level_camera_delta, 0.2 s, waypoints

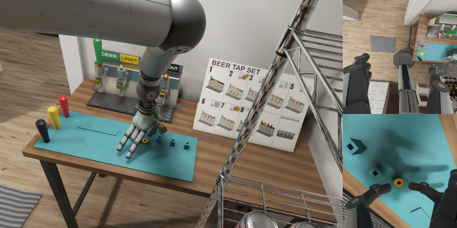R -21 652 582, 0 100 -1, -65 -1 -76, 34, tips 0 -27 129, 23 103 129, 0 25 130, -23 103 129. L -572 128 760, 0 100 0, 98 0 -17, 126, tips 0 76 145, 23 -74 147, 0 -74 147, -23 -74 147. Base. Camera 671, 8 66 75, 99 -12 0

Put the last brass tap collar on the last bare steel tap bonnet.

R500506501t500500500i500500500m500500500r500501500 L500500500500500500500 B500500500
